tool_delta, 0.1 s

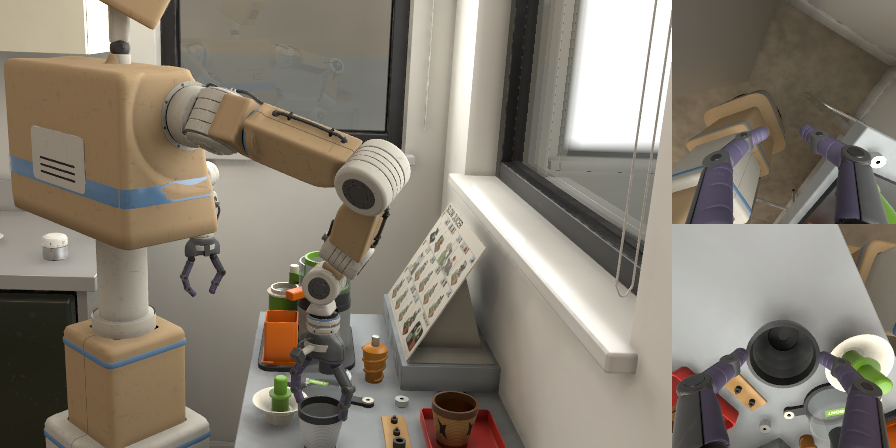R -3 676 1255, 0 100 0, -81 0 59, 81, tips 0 -50 146, 0 47 147. L -325 692 1880, 0 100 0, 87 0 50, 35, tips 0 26 146, 0 -26 146. Base. Camera 1525, 1 26 97, 100 -4 0

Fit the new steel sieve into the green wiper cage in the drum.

R500500494500500500485t500516499i500478498 L500500500500500500501t500500500i500500500 B500500500
